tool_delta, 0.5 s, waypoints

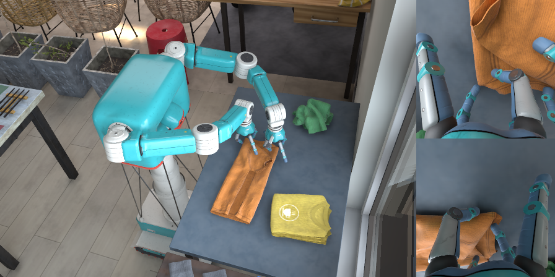R 19 1350 1191, 2 100 6, 92 -4 38, 32, tips 0 -23 123, 93 0 111, 0 23 123, -96 0 108. L 142 1349 1134, 0 100 -1, -93 0 -37, 32, tips 0 23 123, 96 0 109, 0 -23 123, -95 0 110. Base. Camera 1369, -9 74 67, 99 12 0

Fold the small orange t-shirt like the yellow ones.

R500499505500500500501i504500497m500500500r500500501 L500500505i500500500m500500500r497500498 B500500500
